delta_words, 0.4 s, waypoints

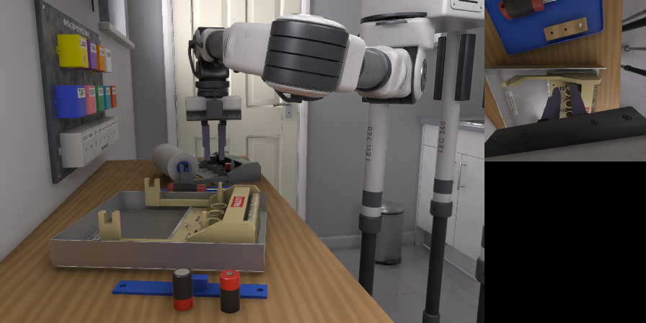R -60 141 830, 0 100 1, 99 -1 15, 19. Base. Camera 278, 0 19 98, 100 1 0

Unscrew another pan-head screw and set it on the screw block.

R left 20 near 60 cw 50 B500500500
